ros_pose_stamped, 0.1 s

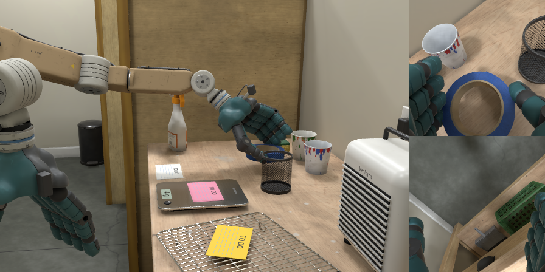R 610 37 97, -1 0 -100, 0 100 0, 156, tips 0 -96 181, 43 93 184, 14 93 184, -14 93 184, -43 93 184. L 585 835 82, 73 23 -64, 11 -97 -23, 95, tips 0 61 180, 43 -60 184, 14 -60 184, -14 -60 184, -43 -60 184. Camera 1202 -290 463, -58 77 -27, 80 60 0
right_pose: {position: {x: 0.6099, y: 0.0368, z: 0.0969}, orientation: {x: -0.001, y: -1.000, z: 0.000, w: 0.005}}
right_gripper: {position: 0.1564}
right_thumb: {thumb_x: 0.0000, thumb_y: -0.0958, thumb_z: 0.1806}
right_index: {index_x: 0.0427, index_y: 0.0929, index_z: 0.1837}
right_middle: {middle_x: 0.0142, middle_y: 0.0929, middle_z: 0.1837}
right_ring: {ring_x: -0.0142, ring_y: 0.0929, ring_z: 0.1837}
right_little: {little_x: -0.0427, little_y: 0.0929, little_z: 0.1837}
left_pose: {position: {x: 0.5853, y: 0.8350, z: 0.0819}, orientation: {x: -0.906, y: -0.003, z: -0.403, w: 0.128}}
left_gripper: {position: 0.0950}
left_thumb: {thumb_x: 0.0000, thumb_y: 0.0606, thumb_z: 0.1801}
left_index: {index_x: 0.0427, index_y: -0.0602, index_z: 0.1837}
left_middle: {middle_x: 0.0142, middle_y: -0.0601, middle_z: 0.1837}
left_ring: {ring_x: -0.0142, ring_y: -0.0601, ring_z: 0.1837}
left_little: {little_x: -0.0427, little_y: -0.0603, little_z: 0.1837}

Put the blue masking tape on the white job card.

right_pose: {position: {x: 0.6106, y: 0.0371, z: 0.0965}, orientation: {x: -0.001, y: -1.000, z: 0.000, w: 0.005}}
left_pose: {position: {x: 0.5780, y: 0.8305, z: 0.0823}, orientation: {x: -0.907, y: -0.019, z: -0.399, w: 0.134}}
left_gripper: {position: 0.0798}
left_thumb: {thumb_x: 0.0000, thumb_y: 0.0388, thumb_z: 0.1790}
left_index: {index_x: 0.0427, index_y: -0.0493, index_z: 0.1837}
left_middle: {middle_x: 0.0142, middle_y: -0.0487, middle_z: 0.1836}
left_ring: {ring_x: -0.0142, ring_y: -0.0492, ring_z: 0.1837}
left_little: {little_x: -0.0427, little_y: -0.0489, little_z: 0.1836}
